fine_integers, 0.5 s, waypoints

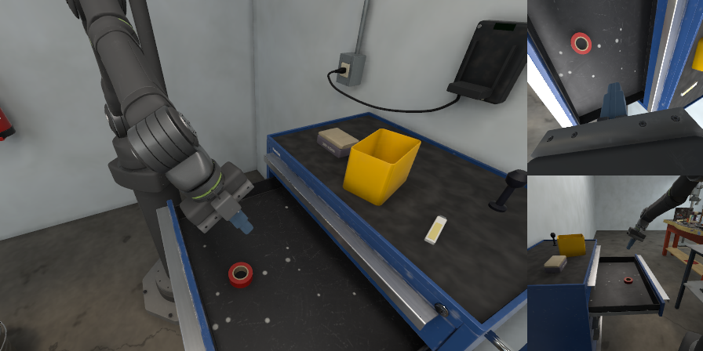R 334 558 236, -27 36 -89, -75 50 43, 0. Camera 638 704 594, -77 -27 -58, -33 95 -1
33415,55836,23615,13630,-26535,-7015,0

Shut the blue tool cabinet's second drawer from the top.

45787,43319,15330,10991,-24155,-10837,0
